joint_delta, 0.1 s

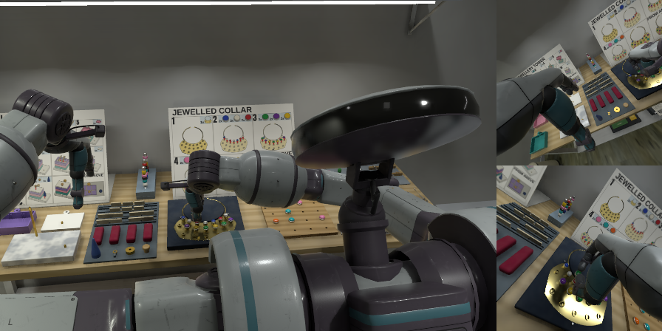R joints 110 6 -78 98 34 -99 81, 735 226 51, 6 -1 -100, 100 -1 6, 1, tips 24 41 133, 27 70 135, 9 55 81. L joints 97 94 -40 120 85 -74 29, 603 495 251, 0 0 -100, -100 0 0, 119, tips 21 14 152, 30 -130 154, 6 -130 154. Torso joints 284. Base. Camera -352 283 795, 87 -17 -47, -18 -98 2

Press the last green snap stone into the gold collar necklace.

R502463491467492504509499t501506498i501495498m500500498 L501500500500501500500500 B500500500
